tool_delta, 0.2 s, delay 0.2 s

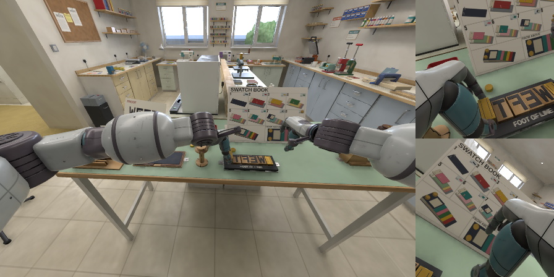R 353 372 512, 8 91 42, 3 -42 91, 49, tips 22 10 153, 21 105 154, 9 54 93. L 93 421 462, 37 93 -2, -6 0 -100, 27, tips 22 -24 153, 22 -89 154, 9 -56 79. Camera 477, 0 59 81, 100 0 0

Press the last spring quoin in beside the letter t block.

R500500500500500500501t499501500i500500500m500500500 L502500508500500500485t502481496i502518496m500500500
